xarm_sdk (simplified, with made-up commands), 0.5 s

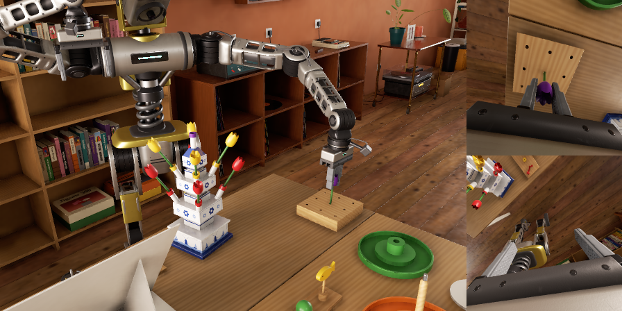R 240 -200 1237, 0 0 -100, 0 -100 0, 110. L 476 472 869, -1 -6 -100, 43 -90 5, 26. Base. Camera 1525 -210 1505, -87 29 -40, 33 94 -3
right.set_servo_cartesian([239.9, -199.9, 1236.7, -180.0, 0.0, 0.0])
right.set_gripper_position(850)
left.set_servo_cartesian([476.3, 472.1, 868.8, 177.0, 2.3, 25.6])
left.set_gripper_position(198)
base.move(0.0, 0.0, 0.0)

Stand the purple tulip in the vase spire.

right.set_servo_cartesian([240.0, -200.0, 1236.6, -179.9, 0.0, 0.0])
left.set_servo_cartesian([476.2, 471.5, 896.3, 177.1, 2.3, 25.6])
left.set_gripper_position(1)
